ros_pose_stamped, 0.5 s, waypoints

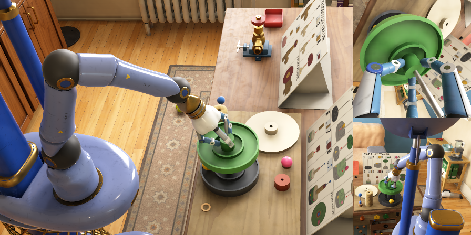R 463 221 183, 44 16 -88, 82 32 47, 38, tips 0 -26 145, 23 14 146, -25 14 146. Base. Camera 796 -711 1311, -32 62 -71, 93 33 -13
pose: {position: {x: 0.4634, y: 0.2214, z: 0.1832}, orientation: {x: 0.548, y: 0.801, z: 0.197, w: 0.138}}
gripper: {position: 0.0383}
thumb: {thumb_x: 0.0000, thumb_y: -0.0259, thumb_z: 0.1454}
index: {index_x: 0.0230, index_y: 0.0140, index_z: 0.1456}
middle: {middle_x: -0.0248, middle_y: 0.0142, middle_z: 0.1462}
base: {forward: 0.0000, left: 0.0000, turn_left: 0.000}

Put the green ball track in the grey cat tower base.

pose: {position: {x: 0.4620, y: 0.2215, z: 0.1180}, orientation: {x: 0.548, y: 0.801, z: 0.197, w: 0.139}}
gripper: {position: 0.0235}
thumb: {thumb_x: 0.0000, thumb_y: -0.0147, thumb_z: 0.1409}
index: {index_x: 0.0044, index_y: 0.0072, index_z: 0.1375}
middle: {middle_x: -0.0046, middle_y: 0.0046, middle_z: 0.1378}
base: {forward: 0.0001, left: 0.0000, turn_left: 0.000}
